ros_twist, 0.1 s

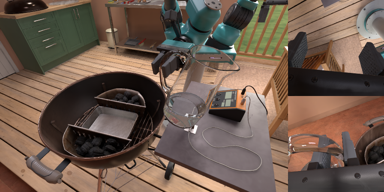R 842 -120 1051, 90 -39 -20, -41 -91 -4, 23. L 443 256 1087, 19 -1 -98, -70 -70 -13, 94. Camera 1211 -50 1255, -74 -25 -62, -28 96 -5

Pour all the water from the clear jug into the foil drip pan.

right_twist: {linear: {x: 0.022, y: -0.231, z: 0.014}, angular: {x: -0.11, y: -0.08, z: 0.01}}
right_gripper: {position: 0.000}
left_twist: {linear: {x: 0.000, y: 0.000, z: 0.000}, angular: {x: 0.00, y: 0.00, z: 0.00}}
left_gripper: {position: 0.094}
